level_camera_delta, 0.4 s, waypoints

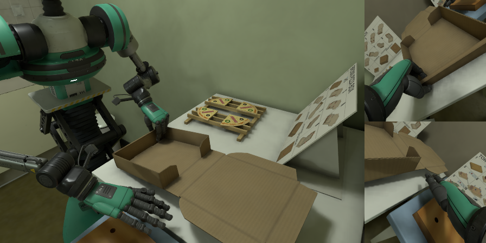R -144 501 377, 23 97 -2, 96 -23 -17, 30, tips 55 104 74, 27 143 97, 4 153 102, -17 143 101, -39 119 90. L -112 494 731, 7 99 -7, -75 10 66, 3, tips 16 -30 124, 19 -49 124, 7 -46 61, -11 -42 56, -22 -41 51. Base. Camera 1317, -2 50 86, 100 4 0

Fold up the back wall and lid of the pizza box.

R554533491498487495501i500500500m500500499r500504495l499503497 L500508500499500500497t501484495i501508496m500501502r501500500l500500500 B500500500
